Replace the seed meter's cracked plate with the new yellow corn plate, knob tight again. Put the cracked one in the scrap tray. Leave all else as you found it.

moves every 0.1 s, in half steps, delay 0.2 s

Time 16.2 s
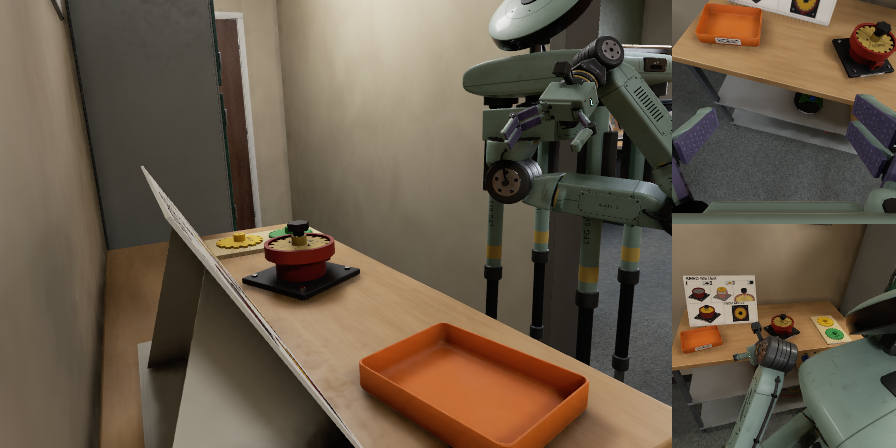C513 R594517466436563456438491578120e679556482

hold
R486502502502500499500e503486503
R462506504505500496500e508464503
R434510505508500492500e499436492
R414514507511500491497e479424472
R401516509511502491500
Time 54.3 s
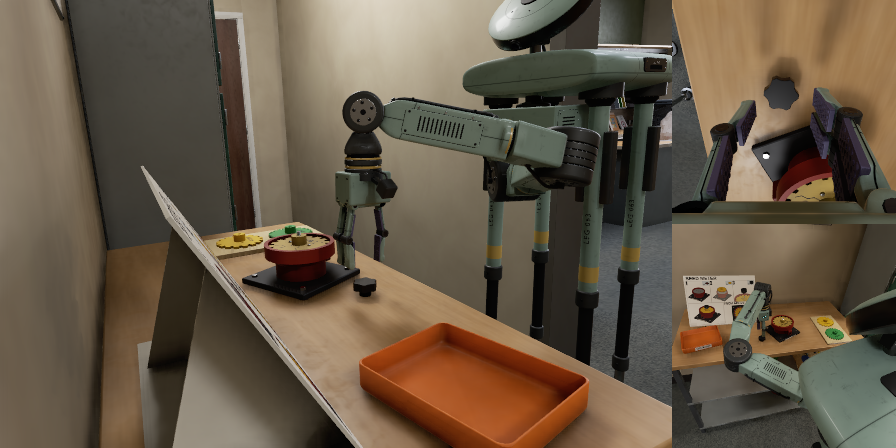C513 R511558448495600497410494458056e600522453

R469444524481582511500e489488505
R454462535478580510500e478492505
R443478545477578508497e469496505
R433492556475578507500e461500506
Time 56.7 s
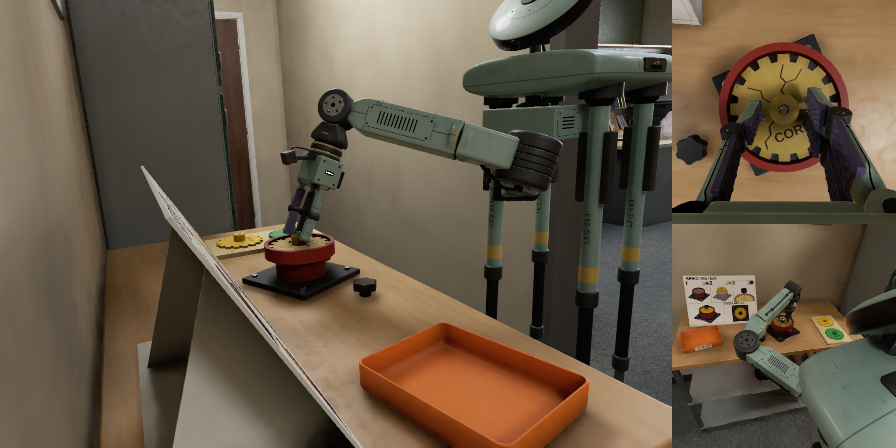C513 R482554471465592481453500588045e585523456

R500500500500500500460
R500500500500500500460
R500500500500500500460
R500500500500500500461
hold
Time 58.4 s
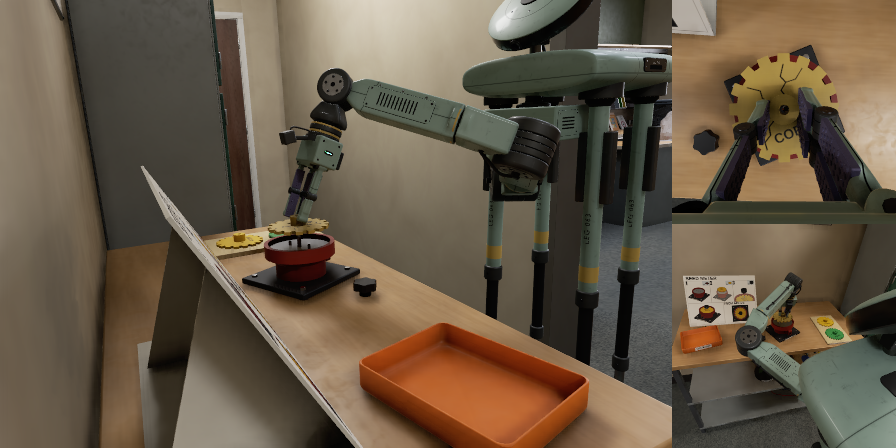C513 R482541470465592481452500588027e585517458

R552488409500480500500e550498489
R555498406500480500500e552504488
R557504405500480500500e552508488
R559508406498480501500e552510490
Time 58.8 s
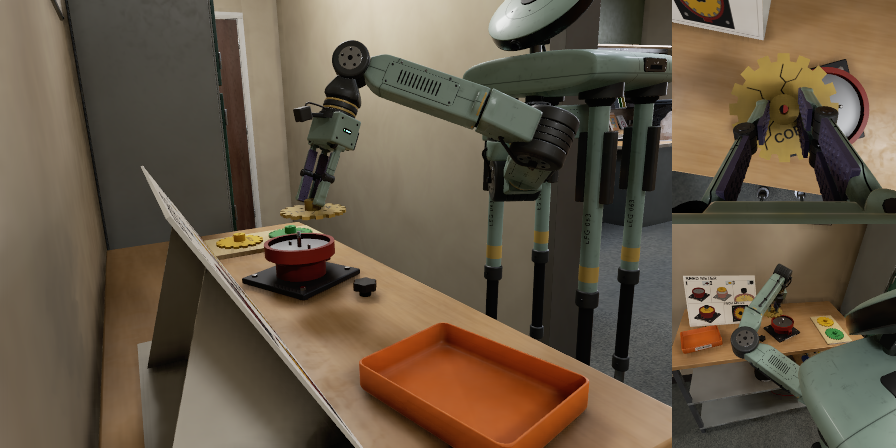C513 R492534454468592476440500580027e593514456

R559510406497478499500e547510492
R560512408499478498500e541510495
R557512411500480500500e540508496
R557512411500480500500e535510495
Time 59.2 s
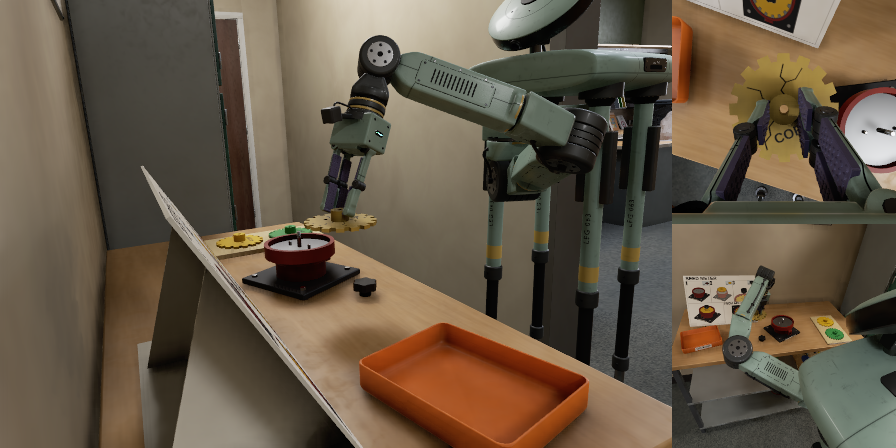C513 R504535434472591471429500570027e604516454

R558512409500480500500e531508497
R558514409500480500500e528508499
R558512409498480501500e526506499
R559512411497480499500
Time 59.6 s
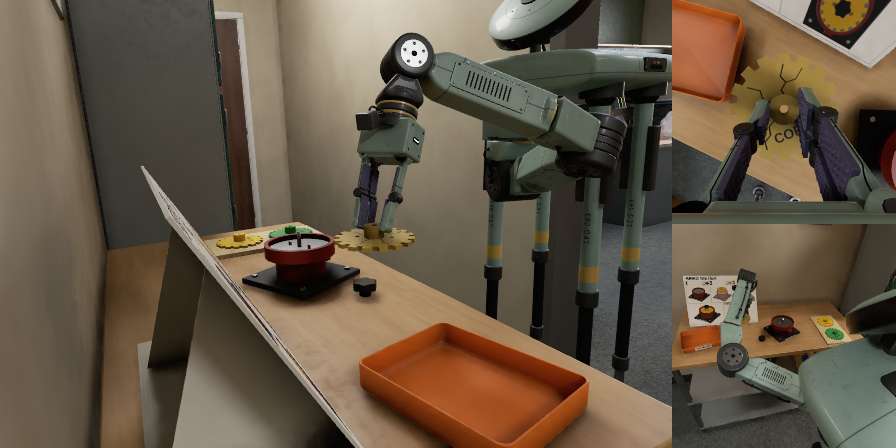C513 R516538415476592468419500559027e611518453

R558512413499482498500
R554514419500482500500
R544512432498484501500
R535506450497488499500e505496502
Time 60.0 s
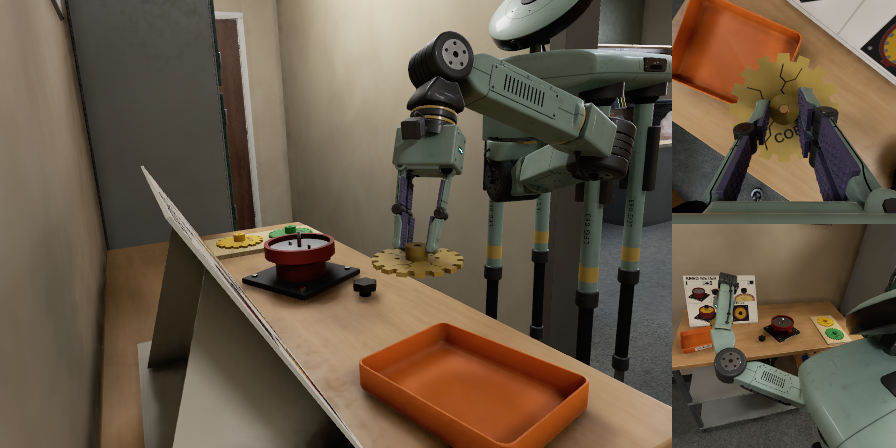C513 R529541395481592465412500547027e615520453

R523504464497492499500
R512500482
hold
R500498500500500500500
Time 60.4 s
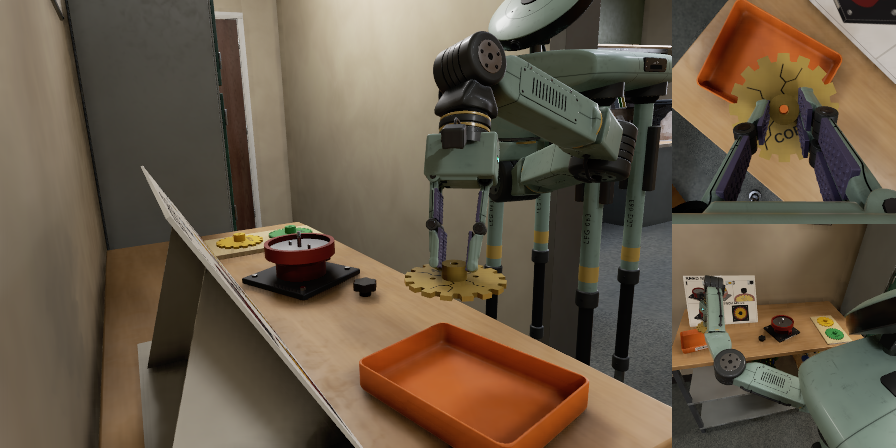C513 R537543384485592463408500539027e616520453

hold
hold
R498514481
R497530458
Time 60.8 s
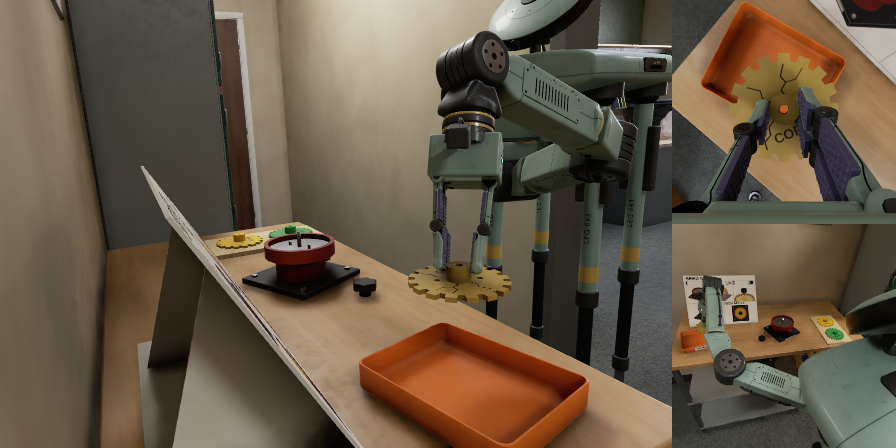C513 R537543383485592463408500538027e616520453

R496554436
R494568433
R495580450
R498580475
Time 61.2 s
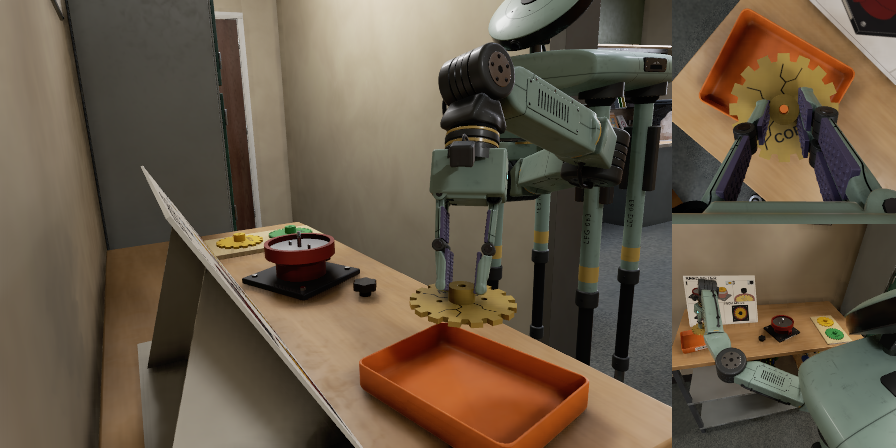C513 R537549375485592464408500538027e611523452

R500568491e512532493
R501546497e517520499
R500532500
R500524500501500502525
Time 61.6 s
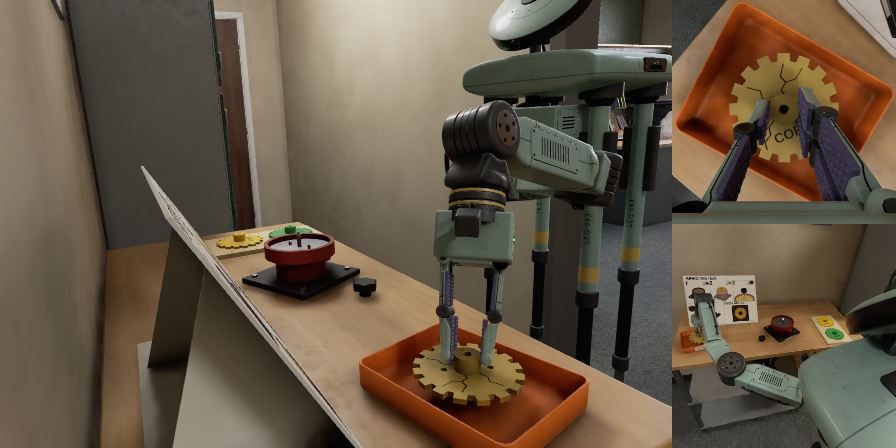C513 R536565368485592463408500538027e609532450

R500514500
hold
hold
hold
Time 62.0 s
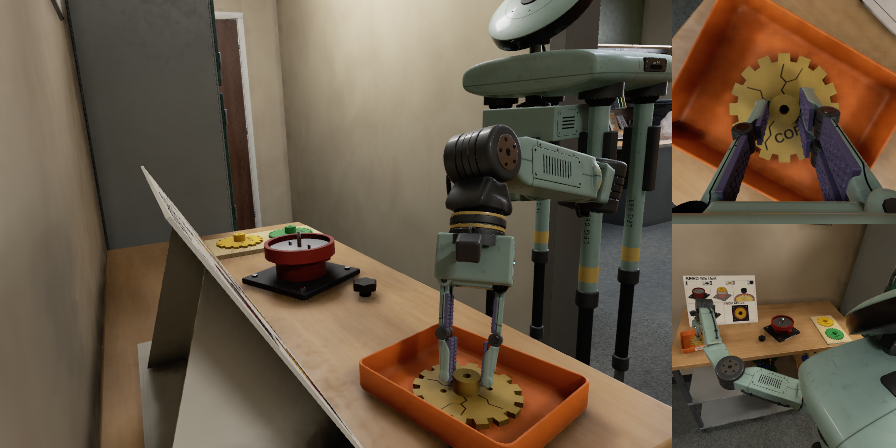C513 R536570368484592463408500538033e611535450

hold
hold
hold
R500474500
R499444503
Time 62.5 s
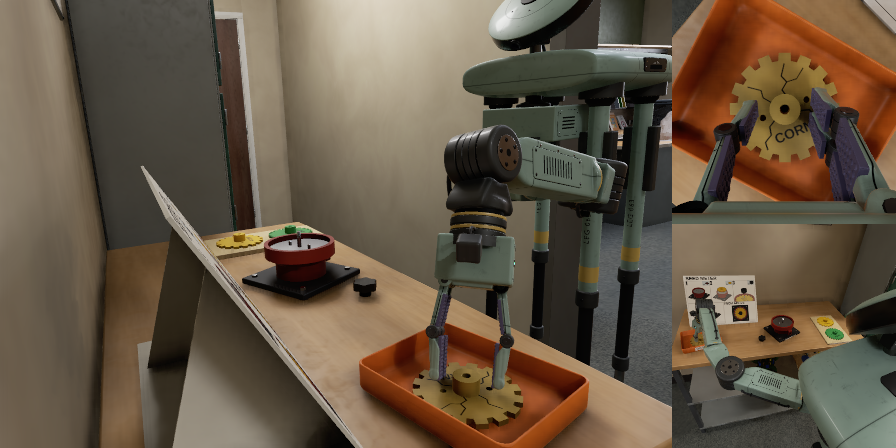C513 R536570368484592463408500538053e611535450

R490416513500506500500
R482410530499510498500
R468422556500514500500e499458507
R454446579500518500500e509472505
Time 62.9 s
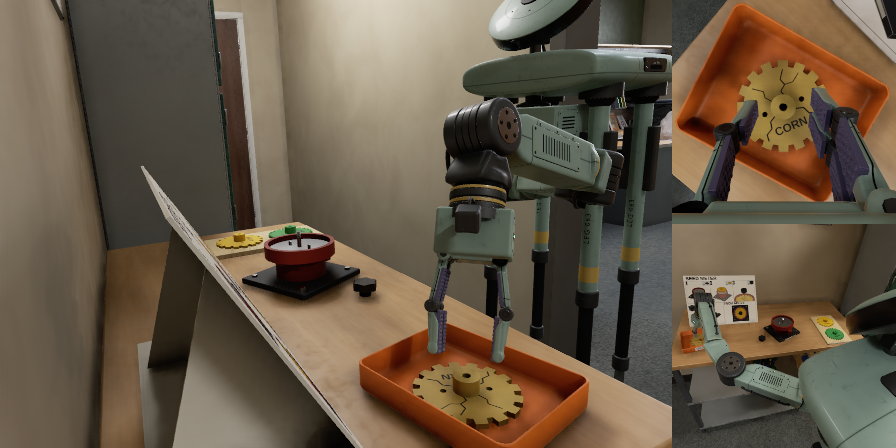C513 R535560369484592463408500540053e609530450

R446466591500518500500e511480504
R442476598500518500500
R445482594502518499500
R442486598502520499500
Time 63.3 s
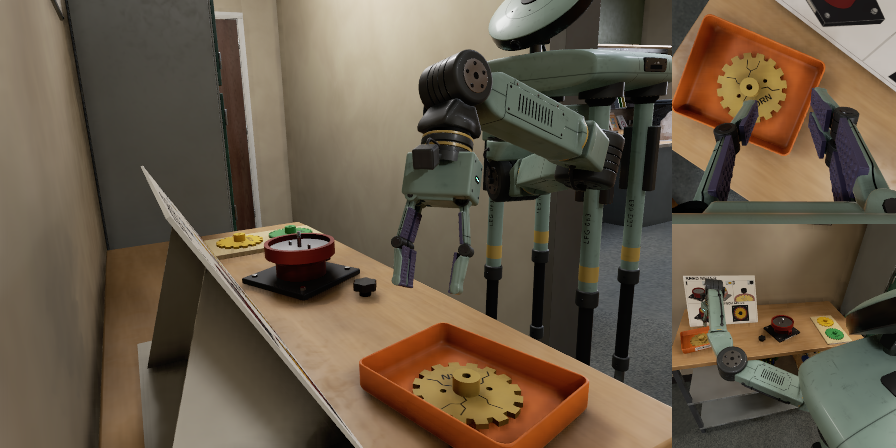C513 R526547384479591465414500550053e610523452

R440490601502520499500e486492502
R441492600500518500500e484492503
R442492598501518502500e477494502
R441494600503520501500e470494502
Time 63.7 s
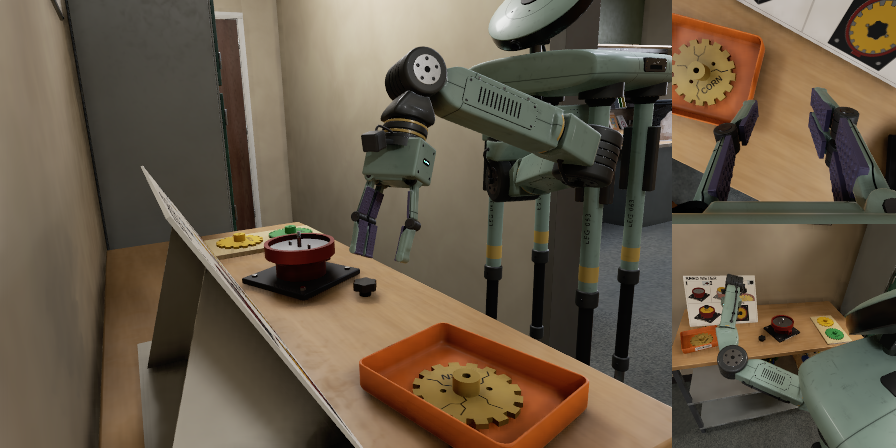C513 R514544405475591468421501562053e609522452

R442494598502518499500e467492504
R442496598500518500500e463494505
R441496600500518500500e459494507
R441496600503518501500e451494508
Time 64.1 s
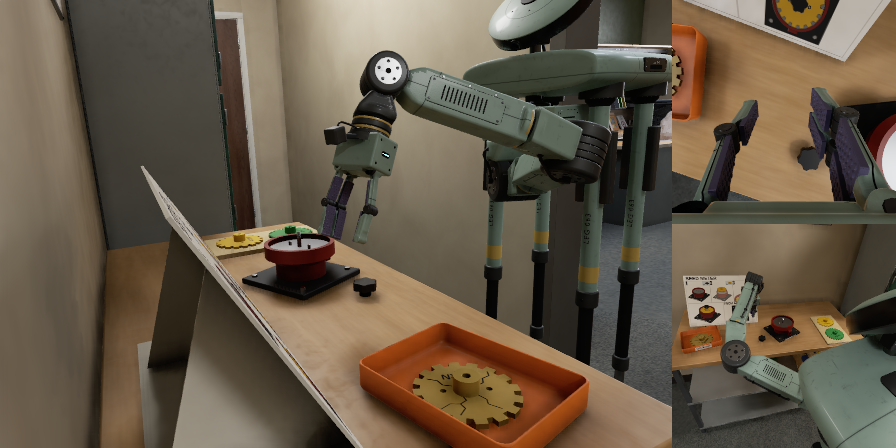C513 R502542426471591471430500572053e603520453

R441496600503520501500e449494509
R441500600500520500500e448494512
R441500600500518500500e444494516
R442502598500518500500e443494519
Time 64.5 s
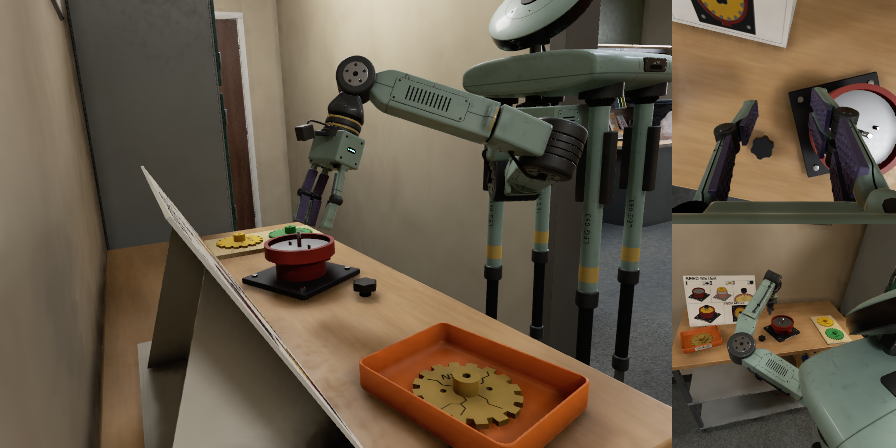C513 R490541447467591476441500580053e594519455

R442504598501518502500e441496520
R441506598501518502500e438498523
R441508600500520500500e435502526
R441510600500520500500e435500531
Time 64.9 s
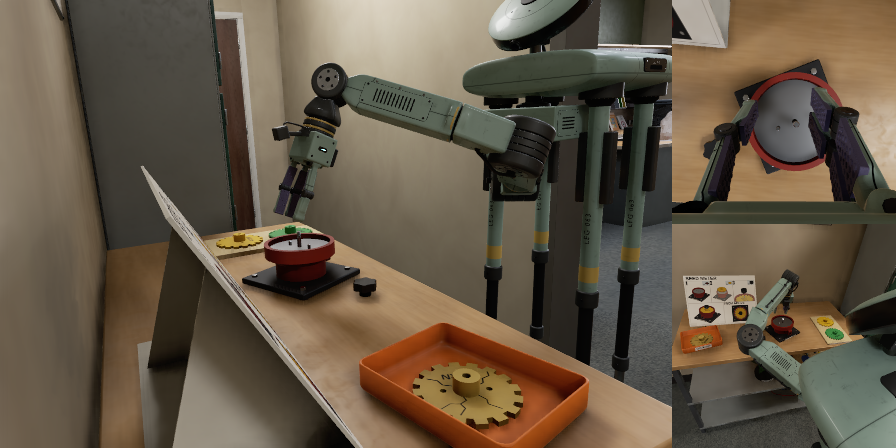C513 R478542468464591480452500588053e581517459

R442512598501518502500e438502532
R444514597501518502500e437502536
R442518598501518502500e434506540
R442520598500518500500e436508543
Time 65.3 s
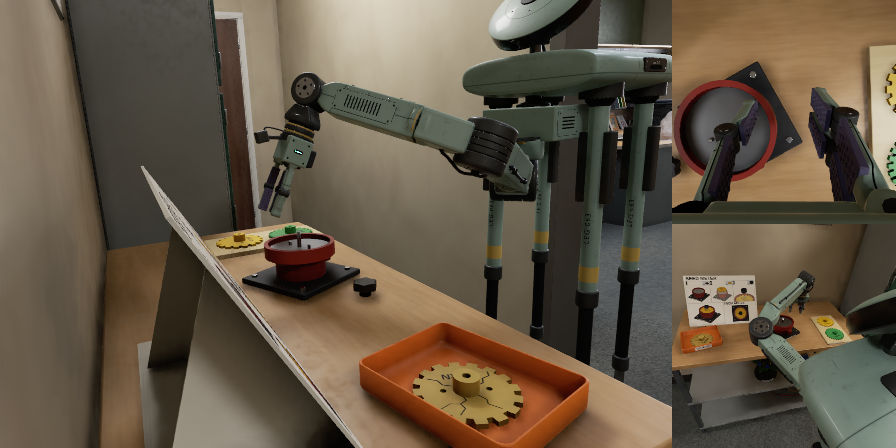C513 R465544489462591485464500593053e567517465

R442520598501518502500e436508548
R444522597501518502500e439508551
R443522595501518502500e441510554
R443524595501518502500e441512559
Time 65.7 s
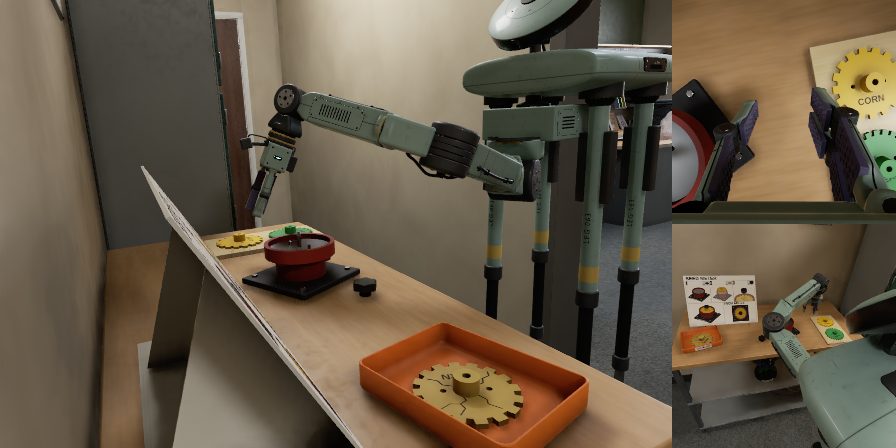C513 R453548511460591491477500597053e553518475

R449526588500518500500e449514558
R456522574500516500500
R468516556501512502500
R478512538
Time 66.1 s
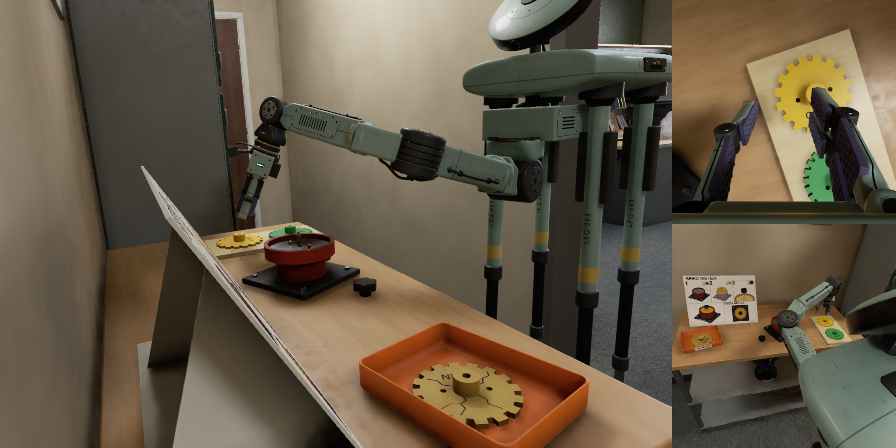C513 R441553531460591496490500600053e541521488

R488506518499504503500
hold
hold
hold
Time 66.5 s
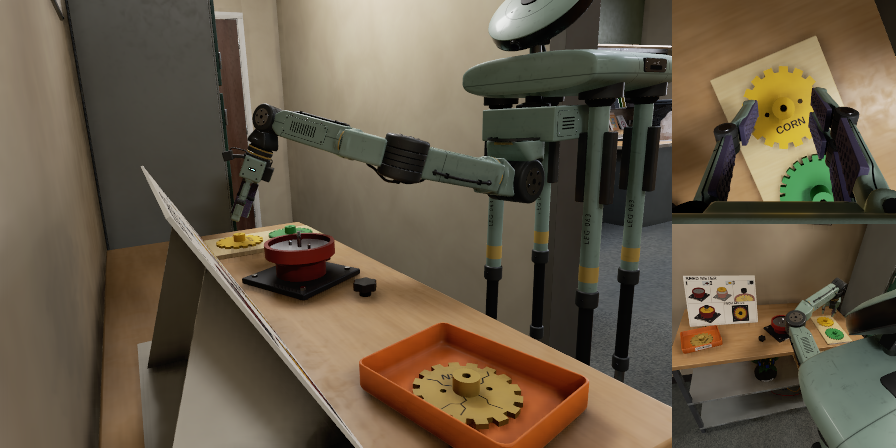C513 R436556539459591498496500600053e535523494

hold
R500520500
R499540498502500499495
R499550498
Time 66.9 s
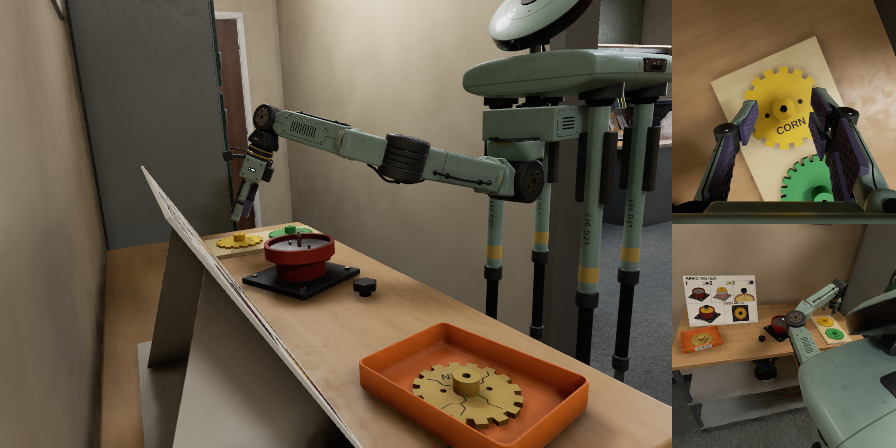C513 R436556539458591498497500600053e536523494

R501542497500498500492e502514490
R502534499
R500526500
R500518500
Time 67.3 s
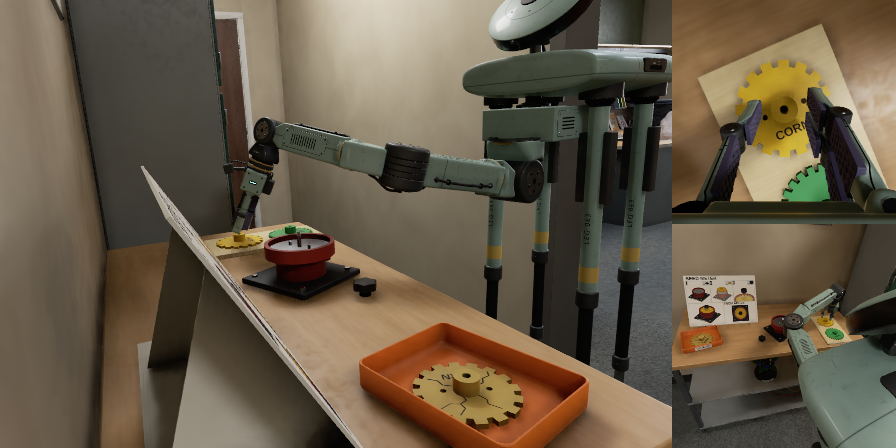C513 R436565539459591499496500600044e536527492

hold
hold
R501500502500500500460
R500500500500500500460
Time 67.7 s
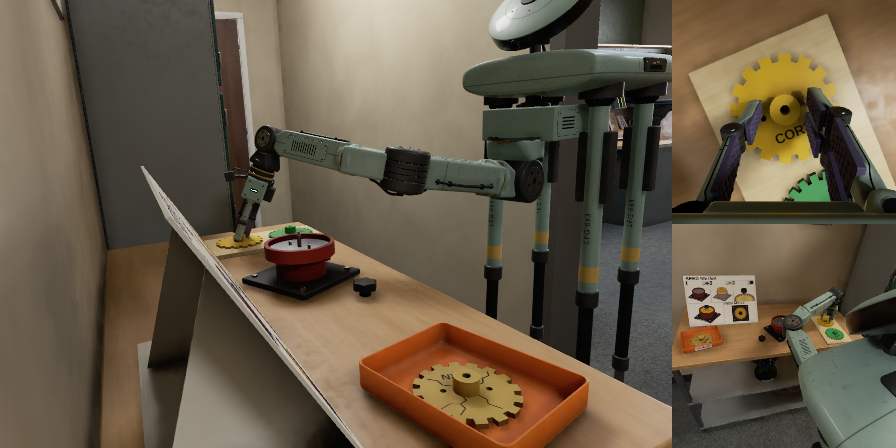C513 R436568539459591498496500600044e536529491

R500500500500502500460
R500500500500500500460
R500500500500500500500
hold
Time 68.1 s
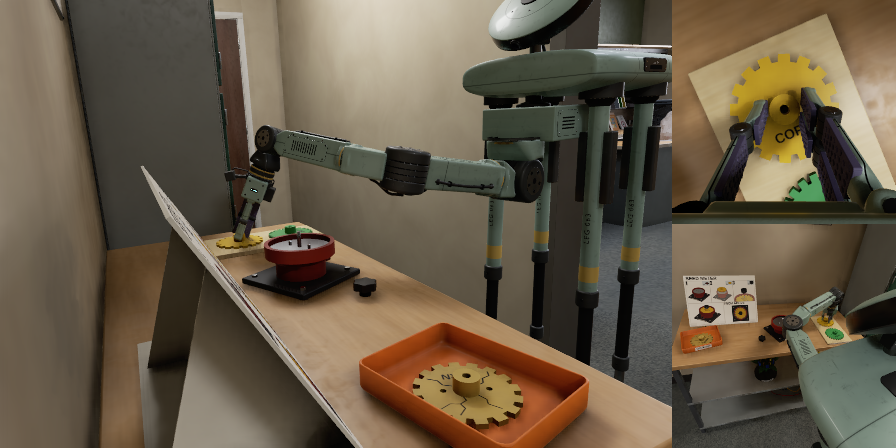C513 R436568539459591499497500600029e536529491

hold
hold
hold
hold
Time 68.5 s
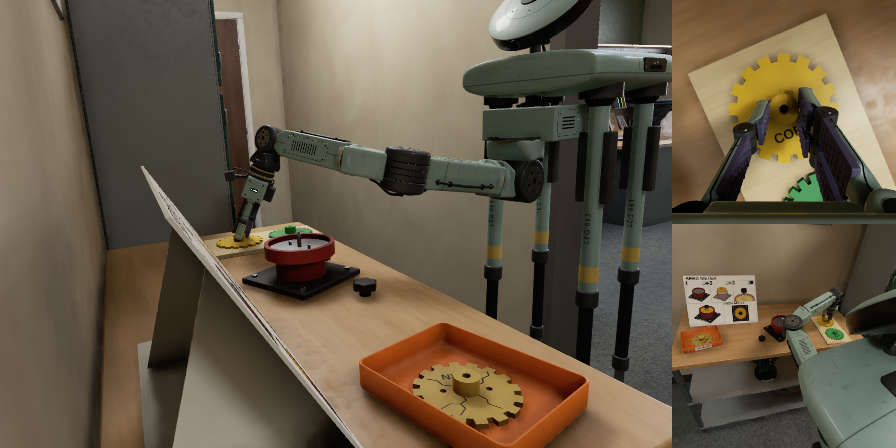C513 R436568539459591499496500600028e536529491

R500484500
R500462500
R503434497500498500500
R510418487500494500500e506452508
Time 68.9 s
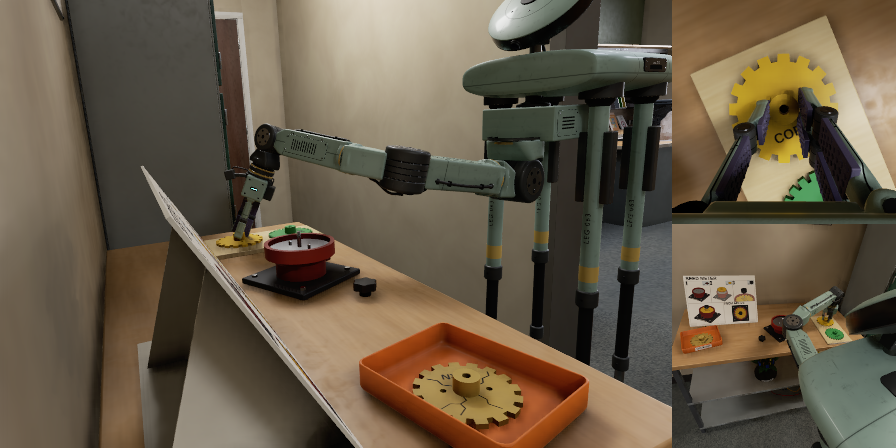C513 R436566539459591499496500600027e536528491

R524418465500490500500
R540430441500486500500
R550446421500484500500
R555460417500484500500e551476447
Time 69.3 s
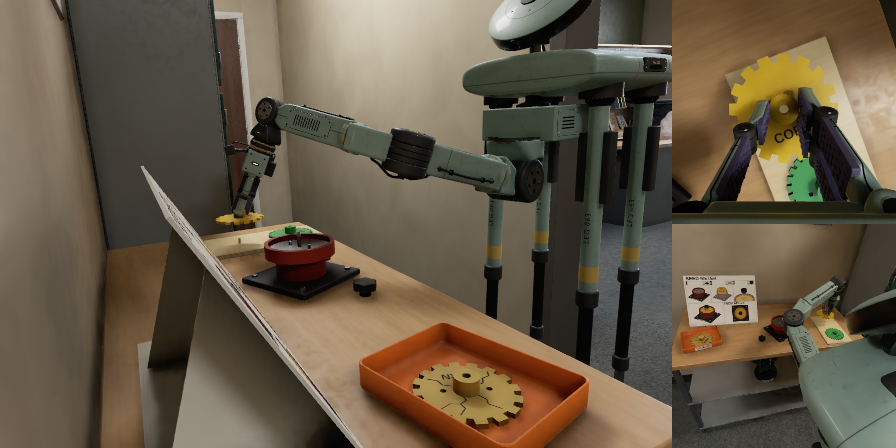C513 R440550534459591496491500600027e538520492

R558466413500484500500e558480444
R560470412499486498500e560484447
R558476413499486498500e559492450
R558478413500484500500e562490453
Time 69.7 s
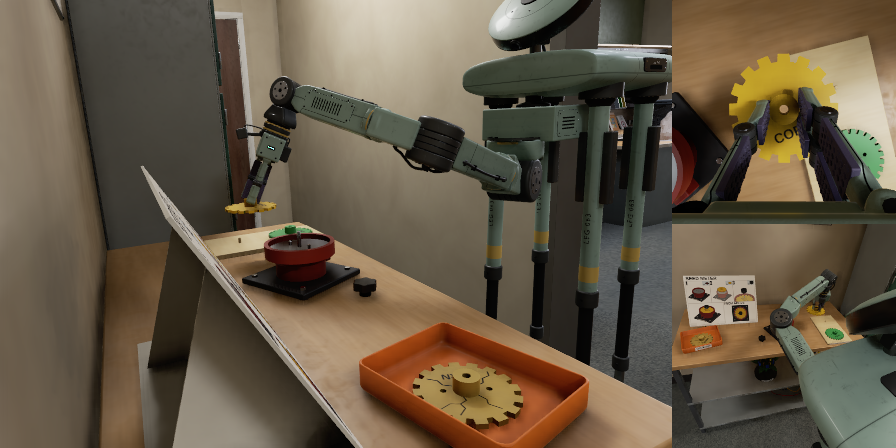C513 R451541516459591492480500598027e549515480

R560480412502484499500e564490457
R561480410501484497500
R561484410499484498500
R560490412499486498500
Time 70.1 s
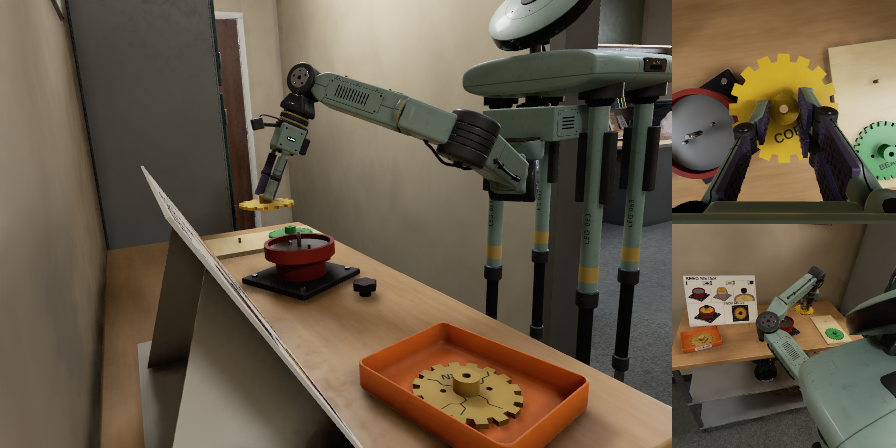C513 R464537498460591487469499595027e563513470

R558502413500486500500e568504466
R554514419500486500500
R542530438499486498500
R528540459499490498500
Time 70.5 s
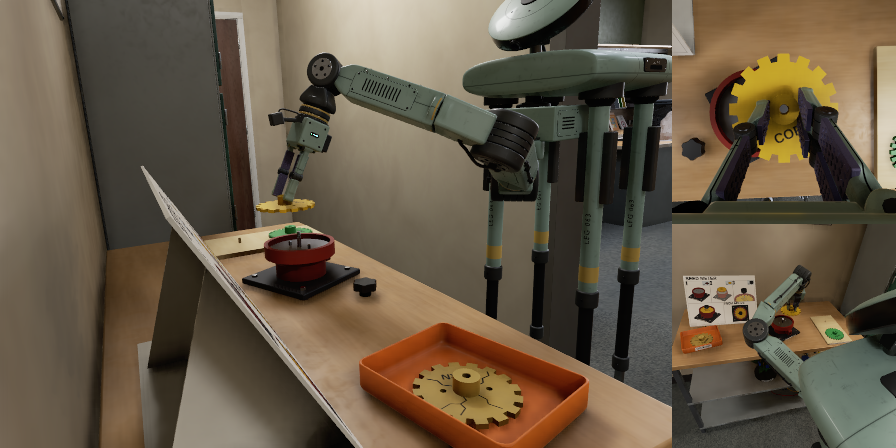C513 R476536479462591483459500591027e576514461

R513538481500494500500
R504526494
R500514500
hold
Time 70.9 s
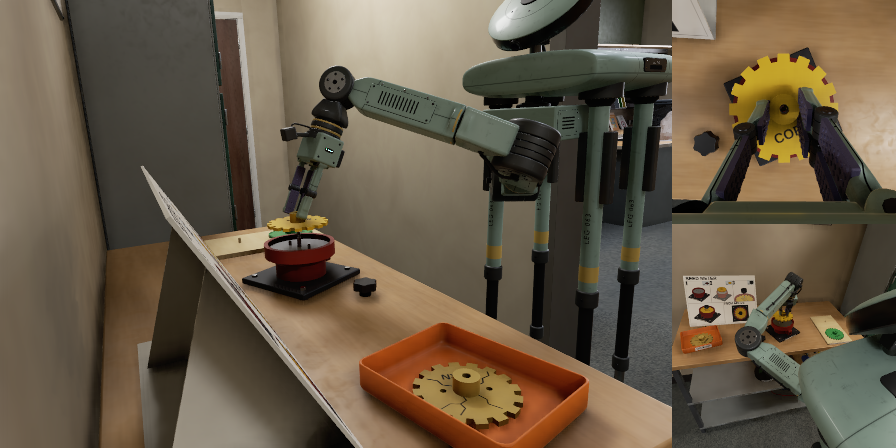C513 R482543471463591481453500588027e585519457

hold
hold
R500506500
R500512500
R500516500
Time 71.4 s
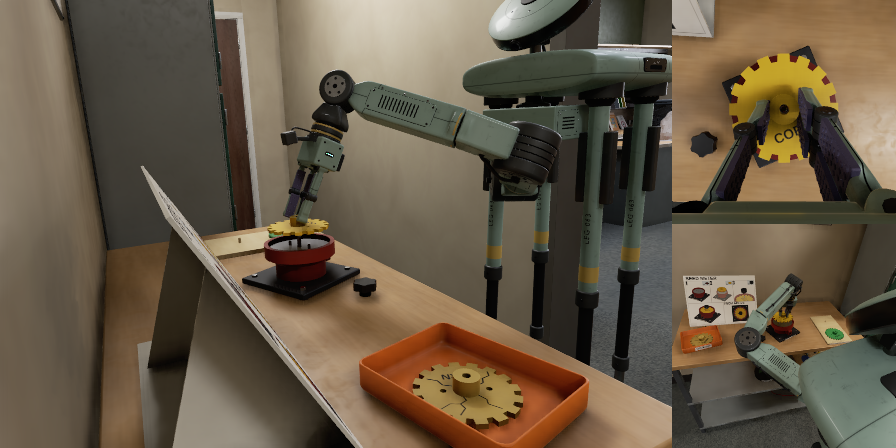C513 R482544471463591481453500588027e585520457

R500516500
R500516500
R500516500e504502498
R500510500
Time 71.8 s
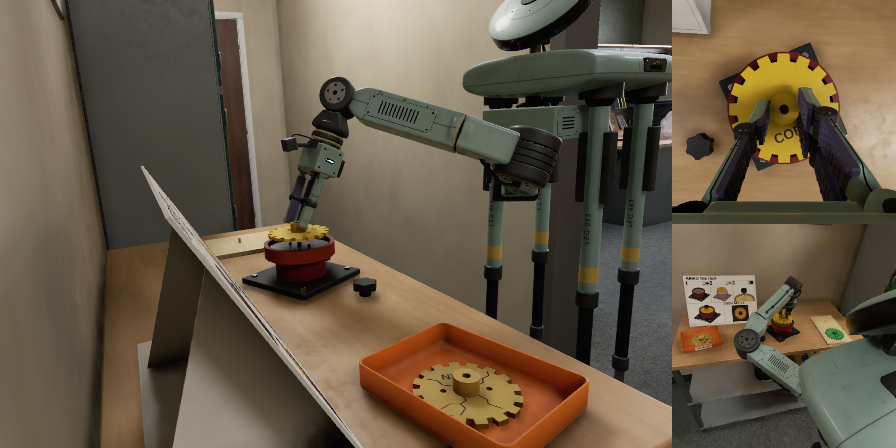C513 R482548471463591481453500588027e585522456

R502502499
hold
hold
R500506500
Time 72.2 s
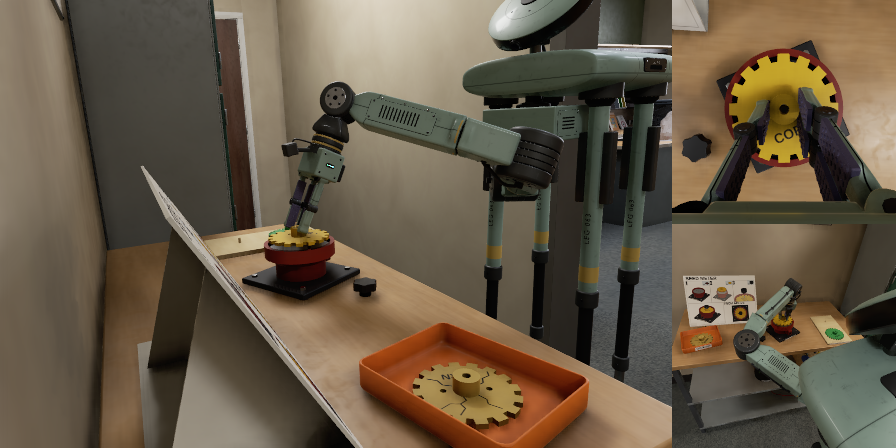C513 R482550471463591481453500588027e586522456

R500510500
R500508500
hold
hold
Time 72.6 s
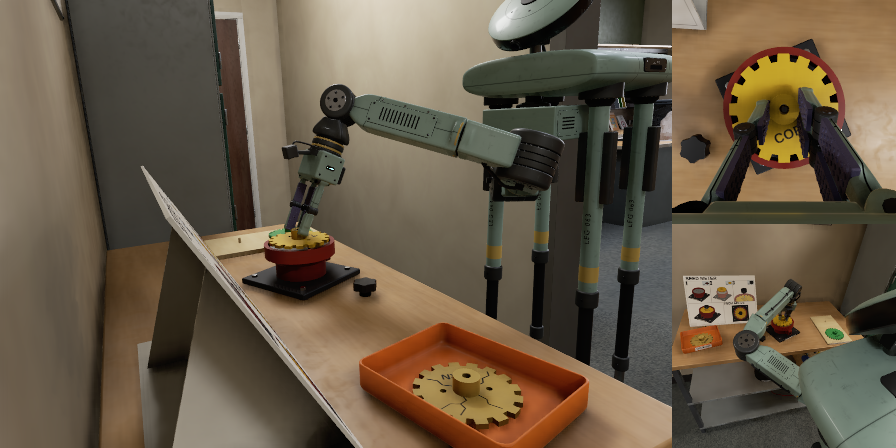C513 R482551471463591481453500588027e586523455

R500504500
R500510500
R500514500
R498514501500498500525
hold
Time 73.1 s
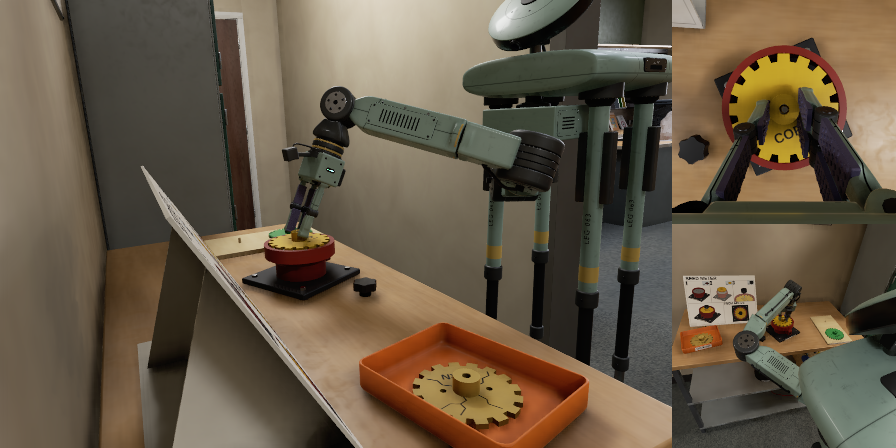C513 R482552471463591481453500588027e586524455

R501502502500500500500
hold
hold
hold
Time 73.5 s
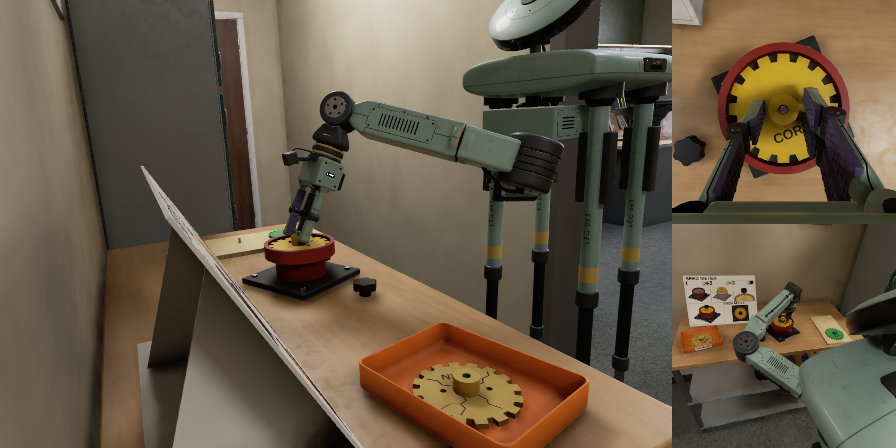C513 R482554472463591480453500588042e586524455

hold
hold
R500476500503492501500
R501454497509478505500
R508444492521454508500e499472507
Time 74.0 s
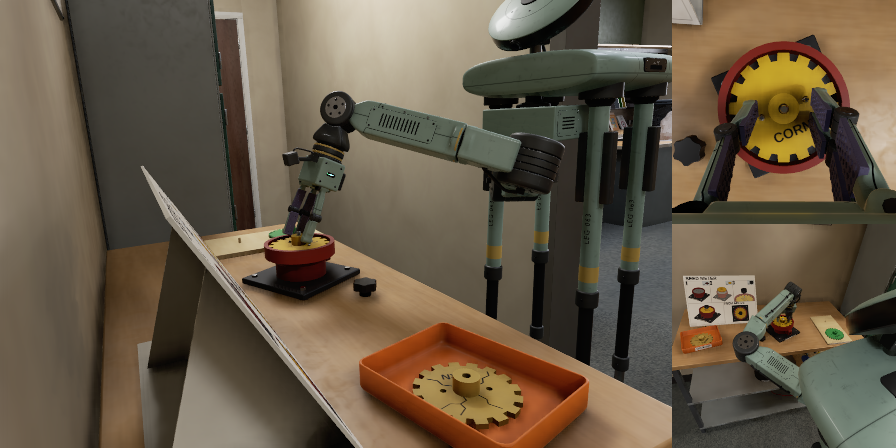C513 R482554472463591480453500588053e586525455

R519454483528432509503e509472505
R530468474532420508500e515484500
R540484467534418507504e526494495
R545496463533420505500e532500493
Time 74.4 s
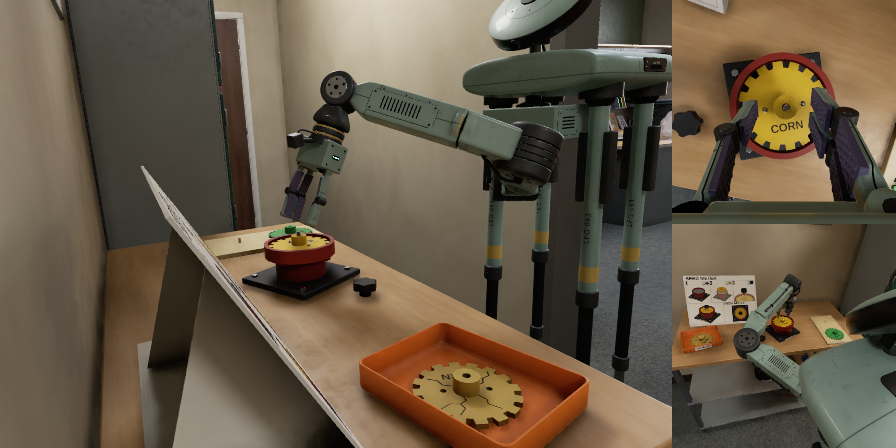C513 R483544470465592481429486569053e586520456

R548500459532418503500e530500493
R548500459531416502500e528500494
R548500459529416500503e526498495
R547502462526418499500e529496496
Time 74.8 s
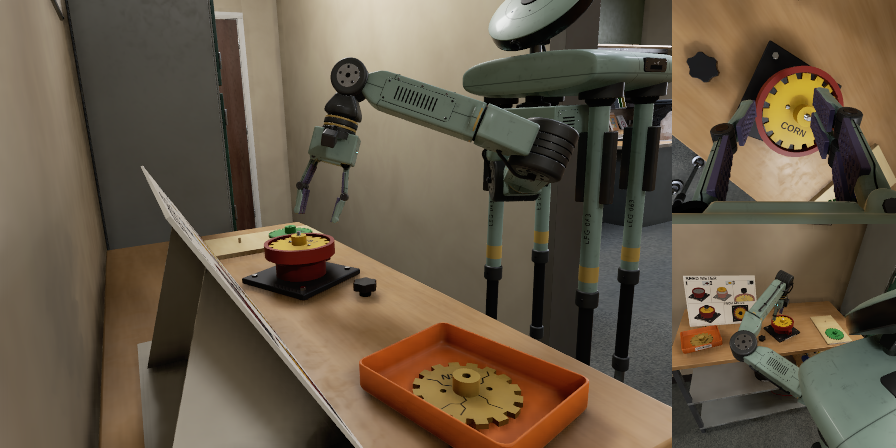C513 R493542462471594484404472511057e592519455

R545504463526416499500e527496497
R541510464523416498500e521498497
R536518469523416497500e519498498
R531528476522414495500e513500499
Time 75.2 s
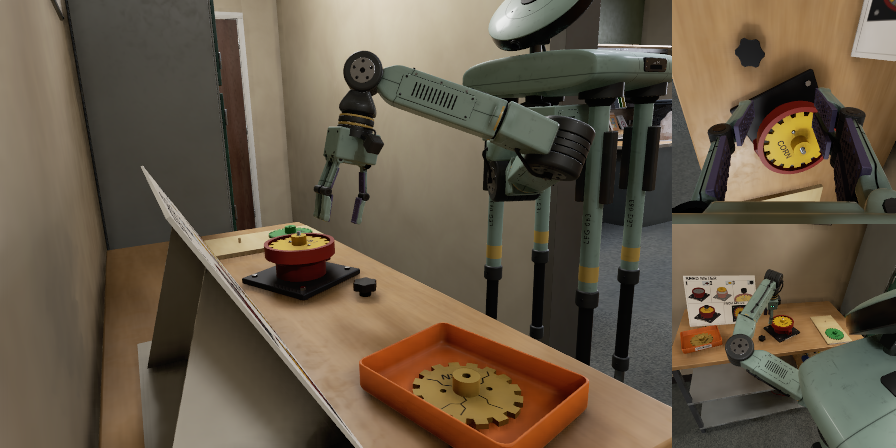C513 R503542454479597489418476448060e598519454

R524536481519414494503e505504498
R516546486516414491500e499508498
R511554491515414489500e495510498
R505558498511420491500e490512498
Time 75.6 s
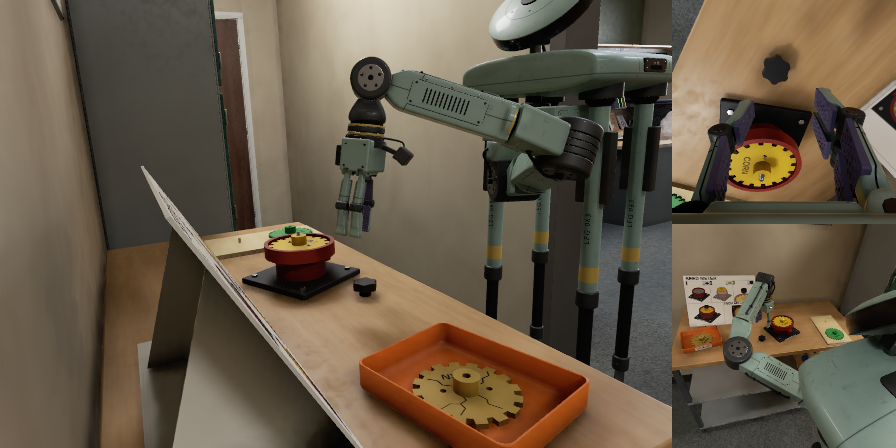C513 R509548448488599494465490407060e601519453

R501552502509432491500e490512498
R501540502506450493500
R500526500504466494500
R500514500501482497500
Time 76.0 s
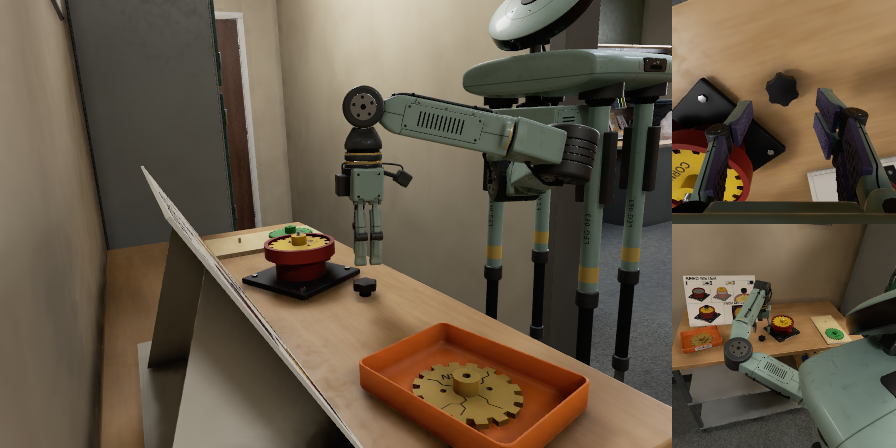C513 R511559447497600499522499402063e600521453

hold
R502500499500500500500
hold
R500502500
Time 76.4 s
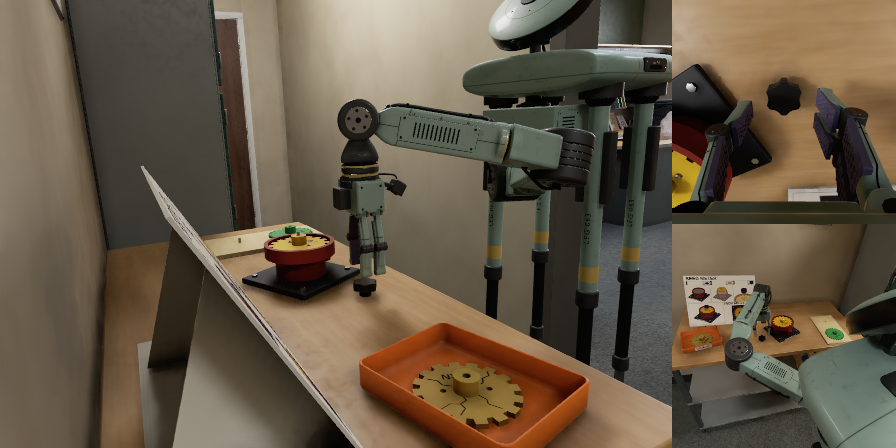C513 R511563447500600500538500407063e599523453

R500516500
R502530499500500500494
R502534499
R501532502500500500491
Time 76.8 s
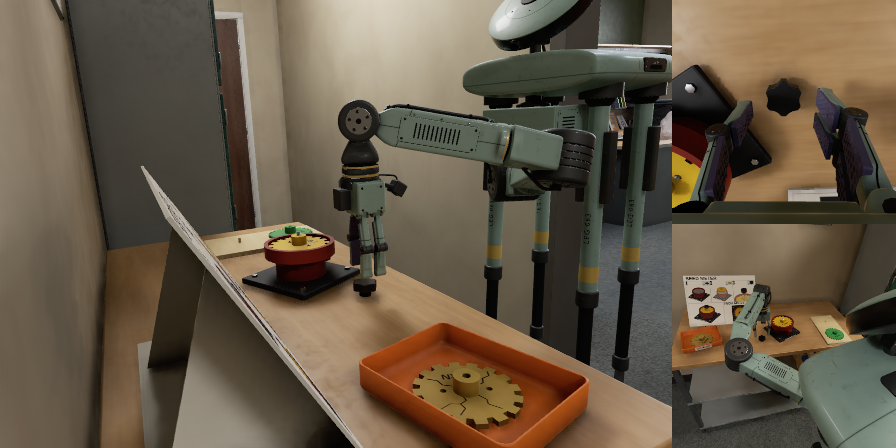C513 R511564447500600500538500407063e599523453

R499528503
R500524500
R500514500
hold
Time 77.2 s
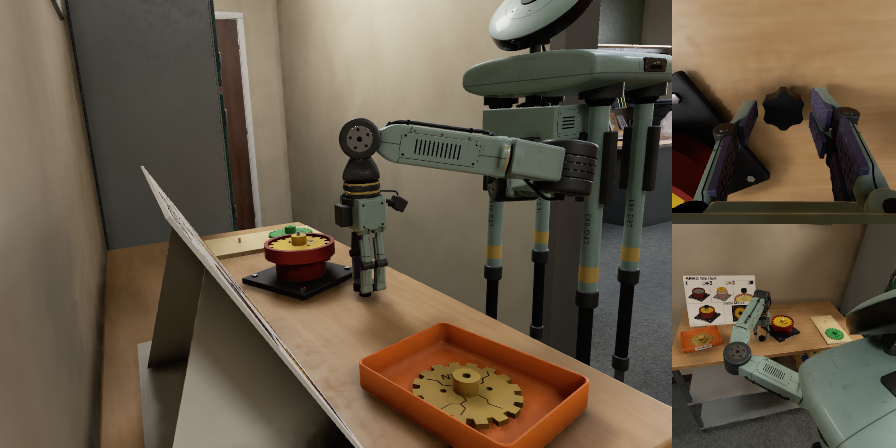C513 R511571447500600500538500407053e600527452

hold
R500500500500500500460
R500500500500500500460
R500500500500500500460
